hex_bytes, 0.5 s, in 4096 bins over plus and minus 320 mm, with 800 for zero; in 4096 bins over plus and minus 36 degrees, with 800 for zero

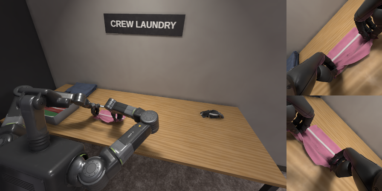R -204 683 797, 0 100 -7, 11 7 99, 0, tips 18 47 121, 28 55 126, 3 53 125, -13 49 122, -27 51 109. L -377 684 846, -3 100 -6, -43 -7 -90, 0, tips 17 -48 121, 17 -61 126, 4 -52 124, -13 -50 122, -27 -52 109. Base. Camera 733, 1 50 87, 100 -2 0

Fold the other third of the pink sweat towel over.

7F584D7A58728157FCFFF8018078018008008008008008008008008008008008007F17B47A579080C80FFFF800800800800800800800800800800800800800800800800800800
